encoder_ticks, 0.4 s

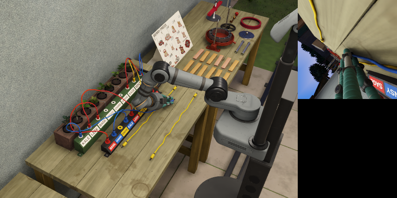R joints -12 -7 70 93 -73 84 -129, 504 -86 20, -23 -84 -49, 13 47 -87, 16. Torso joints 755. Base. Camera -121 1398 1417, 35 -67 -66, -87 -49 3
1907,1965,2844,3109,1215,3007,581,16,755,0,0,2048

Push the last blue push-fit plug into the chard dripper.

1912,1968,2779,3141,1228,3003,571,6,754,0,0,2048
